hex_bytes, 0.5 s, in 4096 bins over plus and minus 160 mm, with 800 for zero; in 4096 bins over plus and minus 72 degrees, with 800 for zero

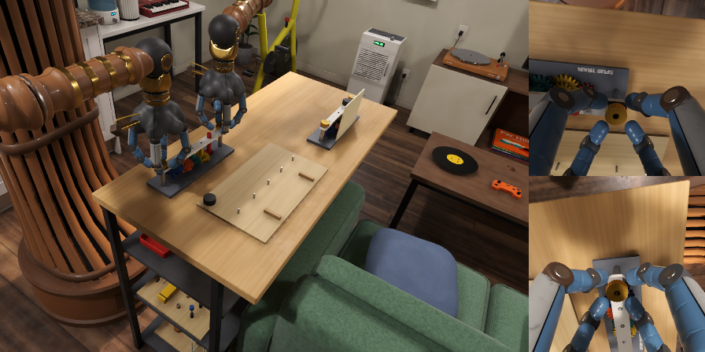R -202 607 752, -1 100 0, -10 0 100, 39, tips 0 -29 179, 29 0 179, 0 29 179, -29 0 179. L -65 607 964, 1 100 0, -31 0 95, 38, tips 0 29 179, 30 0 179, 0 -29 178, -29 0 179. Camera 703, 7 64 77, 99 -11 0

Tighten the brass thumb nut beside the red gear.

8077F77F48017FB234CD48008008008008008008008008008008008008098027FF7FF80F23DCCF800800800800800800800800800800800800
